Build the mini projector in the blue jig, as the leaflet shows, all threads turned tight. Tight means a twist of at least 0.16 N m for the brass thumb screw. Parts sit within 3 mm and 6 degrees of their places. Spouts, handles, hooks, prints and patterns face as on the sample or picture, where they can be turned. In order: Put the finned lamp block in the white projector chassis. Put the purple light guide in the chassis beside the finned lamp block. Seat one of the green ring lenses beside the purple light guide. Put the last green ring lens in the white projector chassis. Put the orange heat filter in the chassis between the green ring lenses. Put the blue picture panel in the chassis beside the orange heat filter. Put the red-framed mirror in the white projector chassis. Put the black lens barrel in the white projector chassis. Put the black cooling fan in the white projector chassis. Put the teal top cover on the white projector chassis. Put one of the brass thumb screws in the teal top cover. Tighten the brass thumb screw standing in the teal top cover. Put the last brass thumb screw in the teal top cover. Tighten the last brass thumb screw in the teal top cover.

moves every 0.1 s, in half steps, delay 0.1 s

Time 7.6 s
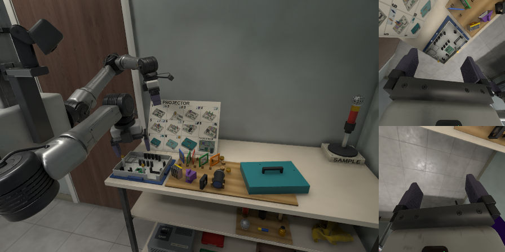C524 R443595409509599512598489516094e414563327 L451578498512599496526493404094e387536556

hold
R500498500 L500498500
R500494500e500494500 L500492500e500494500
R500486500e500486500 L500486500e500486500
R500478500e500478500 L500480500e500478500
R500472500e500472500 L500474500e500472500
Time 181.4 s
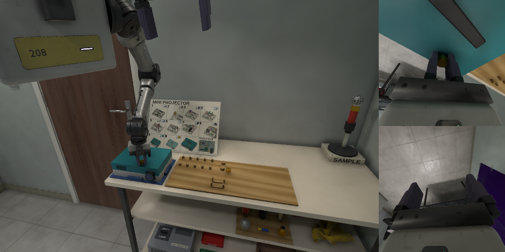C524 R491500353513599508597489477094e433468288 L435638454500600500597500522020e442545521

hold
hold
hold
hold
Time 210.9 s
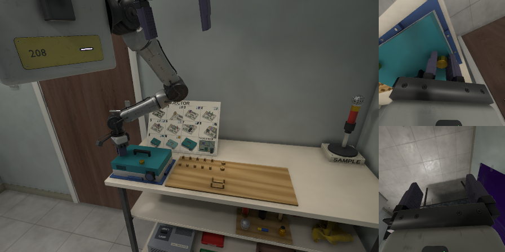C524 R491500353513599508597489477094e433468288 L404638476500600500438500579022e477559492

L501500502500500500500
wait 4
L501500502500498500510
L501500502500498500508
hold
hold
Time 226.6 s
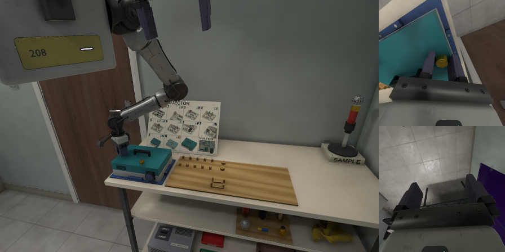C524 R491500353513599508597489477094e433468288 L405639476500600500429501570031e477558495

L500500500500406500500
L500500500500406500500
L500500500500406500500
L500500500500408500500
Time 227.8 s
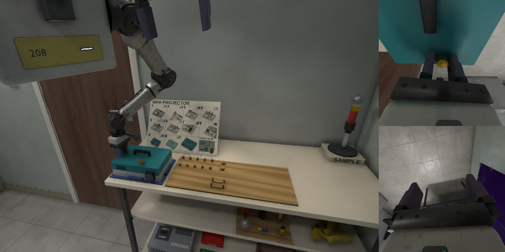C524 R491500353513599508597489477094e433468288 L404639476500600500462500408031e461548515

hold
L500498500500500500484
hold
hold
hold
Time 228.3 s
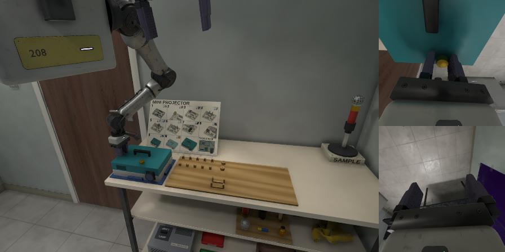C524 R491500353513599508597489477094e433468288 L404638476500600500462500407031e461548515

hold
hold
L501500502500510500500
L501500502500542500500
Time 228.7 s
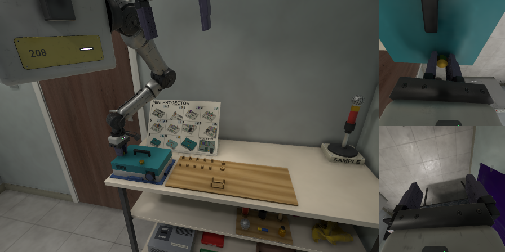C524 R491500353513599508597489477094e433468288 L404638476500600500462500408022e461548515

L500500500500498500500
L500500500500476500490
hold
hold
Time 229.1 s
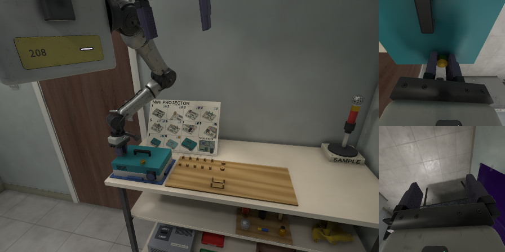C524 R491500353513599508597489477094e433468288 L404638476500600499459499409022e461548515

hold
hold
hold
hold
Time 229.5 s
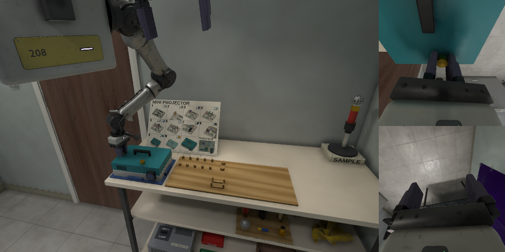C524 R491500353513599508597489477094e433468288 L404638476500600499460499408022e461548515

hold
hold
hold
hold
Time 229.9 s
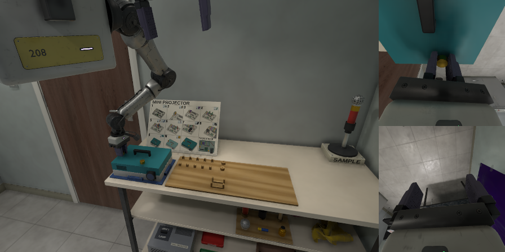C524 R491500353513599508597489477094e433468288 L404638476500600499460499408022e461548515

hold
hold
L502500504500538500500
L502500504500572500500
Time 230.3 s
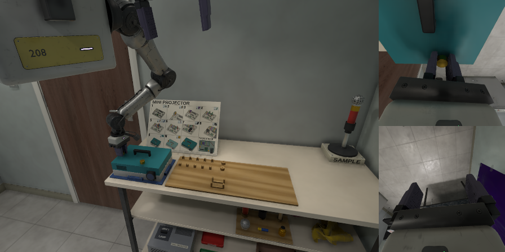C524 R491500353513599508597489477094e433468288 L404638476500600500460499408022e461548515

L500500500500560500500
hold
L500500500500510500500
hold
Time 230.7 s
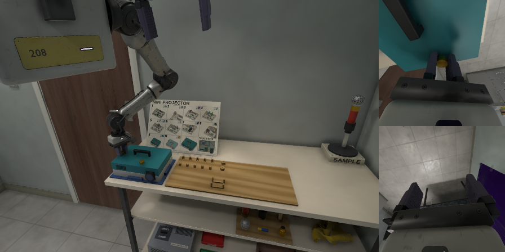C524 R491500353513599508597489477094e433468288 L404638476500600500433500426022e464549513

hold
hold
hold
hold
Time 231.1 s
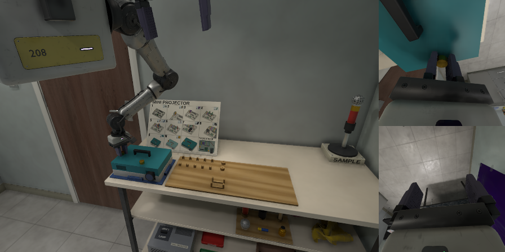C524 R491500353513599508597489477094e433468288 L404638476500600500431500427022e464549512

hold
hold
hold
hold
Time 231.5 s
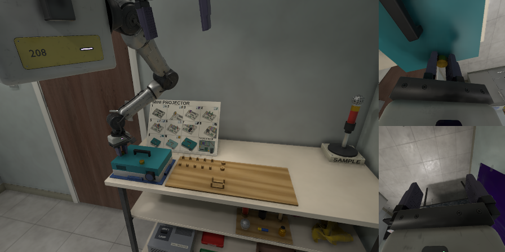C524 R491500353513599508597489477094e433468288 L404638476500600500431500427022e464549512

hold
hold
hold
hold
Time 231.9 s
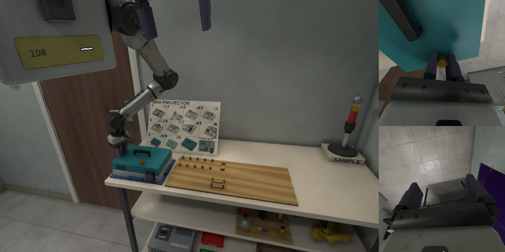C524 R491500353513599508597489477094e433468288 L404638476500600500431500427022e464549512

hold
hold
hold
L500500500500540500500
